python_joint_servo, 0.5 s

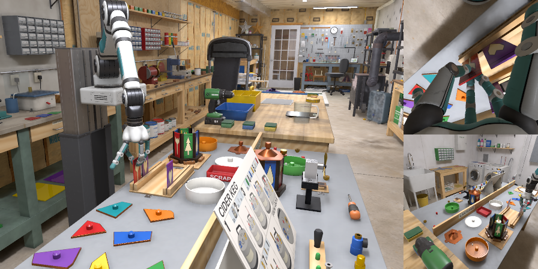R joints 47 44 103 1 33 -48, 421 -383 116, 0 0 -100, 100 0 0, 8, tips 0 -12 147, 112 -36 129, 7 9 148, -7 9 147, -113 -37 129. Torso joints 791. Base. Camera 1043 -1468 554, -30 92 -26, 95 31 1
arm.servo_j([0.817, 0.764, 1.801, 0.011, 0.576, -0.830])
arm.gripper.move(0.008)
arm.move_thumb(0.000, -0.012, 0.147)
arm.move_index(0.112, -0.036, 0.129)
arm.move_middle(0.007, 0.009, 0.148)
arm.move_ring(-0.007, 0.009, 0.147)
arm.move_little(-0.113, -0.037, 0.129)
torso.move(0.791)
base.move(0.000, 0.000, 0.000)

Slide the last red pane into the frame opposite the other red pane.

arm.servo_j([0.818, 0.767, 1.801, 0.011, 0.573, -0.830])
arm.gripper.move(0.000)
arm.move_thumb(0.000, -0.002, 0.142)
arm.move_index(0.110, -0.036, 0.132)
arm.move_middle(0.000, -0.001, 0.142)
arm.move_ring(-0.001, 0.001, 0.143)
arm.move_little(-0.110, -0.035, 0.131)
